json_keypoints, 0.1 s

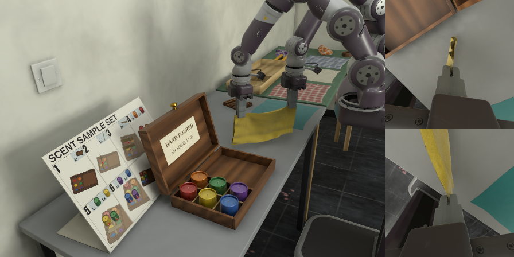R 302 98 158, 1 0 -100, 76 -65 1, 2. L 442 259 158, 1 0 -100, 76 -65 1, 2. Base. Camera -5 1253 650, 50 -74 -45, -85 -53 -6
{"right": {"points": [300.9, 97.0, 277.5, 293.7, 104.6, 157.5, 310.5, 90.4, 157.6]}, "left": {"points": [441.1, 258.7, 278.4, 450.4, 251.4, 158.5, 433.7, 265.7, 158.3]}, "base": [0.0, 0.0, 0.000]}

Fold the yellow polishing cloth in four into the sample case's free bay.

{"right": {"points": [284.5, 113.4, 276.8, 277.5, 122.2, 156.8, 292.4, 106.6, 156.7]}, "left": {"points": [440.0, 260.7, 278.3, 448.4, 252.4, 158.4, 433.2, 268.3, 158.3]}, "base": [0.0, 0.1, 0.000]}
